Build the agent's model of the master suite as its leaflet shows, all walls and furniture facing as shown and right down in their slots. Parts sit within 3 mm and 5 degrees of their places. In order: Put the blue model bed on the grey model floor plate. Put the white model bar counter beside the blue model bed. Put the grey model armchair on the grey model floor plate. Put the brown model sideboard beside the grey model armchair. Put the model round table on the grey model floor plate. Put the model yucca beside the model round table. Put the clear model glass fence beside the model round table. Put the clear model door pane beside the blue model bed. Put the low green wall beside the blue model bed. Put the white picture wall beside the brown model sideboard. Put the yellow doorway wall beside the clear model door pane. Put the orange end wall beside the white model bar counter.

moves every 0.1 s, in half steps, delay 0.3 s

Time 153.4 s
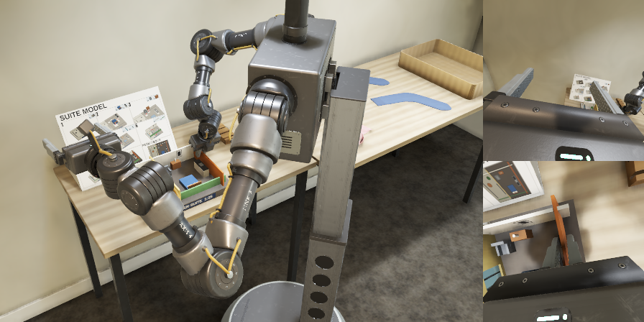C537 R456786640477591534584500555016e467681662 L400653476435507576576506564110e481697414

R504426504500500500540
R518416513500500500540e483426506
R535416524500500500540e484416507
R551432534501500499540e490426510
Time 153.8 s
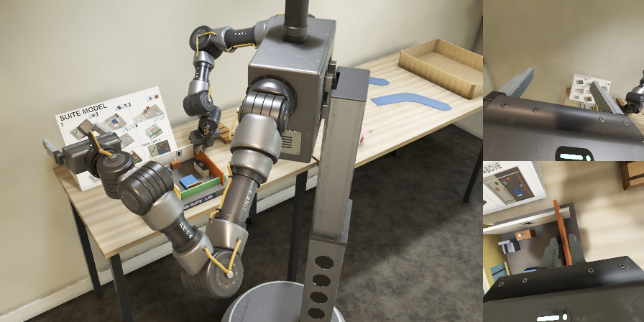C537 R457780640477591534584500555030e466677663 L400653476435507576576506564110e481697414

R558452538501500499538e496444510
R555470535e501466510
R544480530e507482516
R531486523e510492513
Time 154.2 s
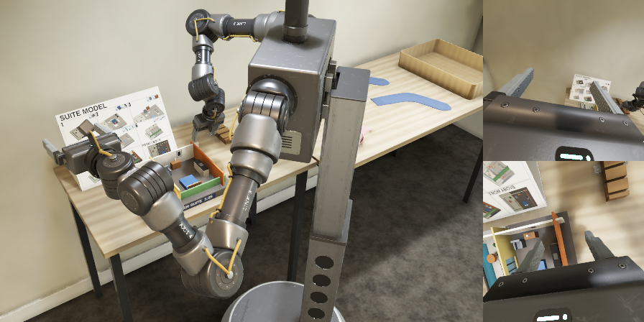C537 R462764643476591534583501555087e464663665 L400653476435507576576506564110e481697414

R521492516
R514496508
R508498506
R504498501
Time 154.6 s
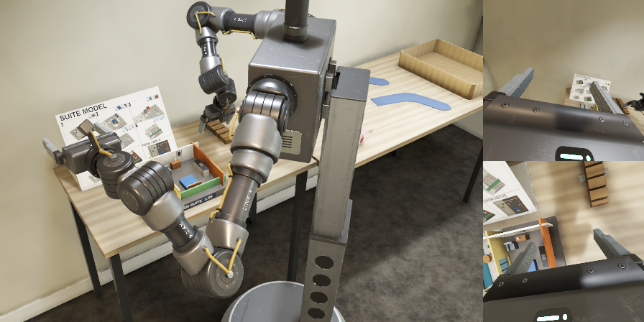C537 R471759649477591534583500555110e465658668 L400653476436507576576506564110e481697414

hold
hold
hold
hold
